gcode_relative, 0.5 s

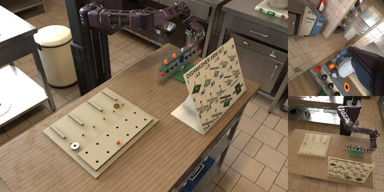R 564 185 151, 9 5 -99, 99 13 9, 25, tips 13 21 104, 20 59 105, 5 58 105, -8 33 50, -18 34 45. Base. Camera 957 -1120 913, -36 64 -68, 86 51 1

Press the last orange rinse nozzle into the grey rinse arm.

G91 G1 X0.5 Y-2.1 Z17.4 A0.0 B0.0 C0.0 S24.0
M100 (index) 0.3 -1.0 -0.5
M100 (ring) 0.1 -0.3 2.2
M100 (little) 0.9 -0.7 3.2
